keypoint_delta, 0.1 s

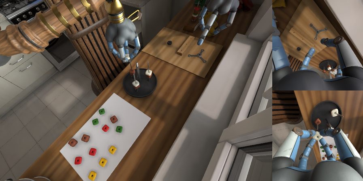R -98 431 460, 0 100 0, -2 0 -100, 26, tips 0 -23 177, 23 0 177, 0 23 178, -23 0 178. L 344 439 610, 0 100 0, 80 0 -60, 36, tips 0 28 179, 146 0 157, 0 -28 179, -146 0 157. Camera 637, -10 86 51, 99 11 0

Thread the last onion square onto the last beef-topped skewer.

R500500500500500485500500515t500506497i492499496m501491495r508500496 L500500500496500503504500497t500500500i500500500m500500500r500500500
